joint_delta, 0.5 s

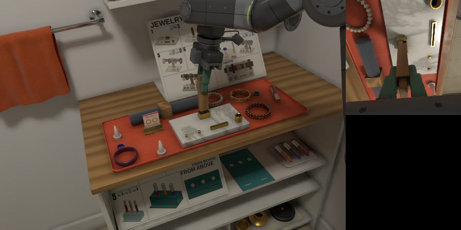R joints -47 32 63 11 81 -72, 457 393 138, -10 18 -98, -89 -46 0, 17. Torso joints 253. Base. Camera -316 321 569, 81 18 -56, 15 -98 -11

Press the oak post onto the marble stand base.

R497500509493489501492 B500500500
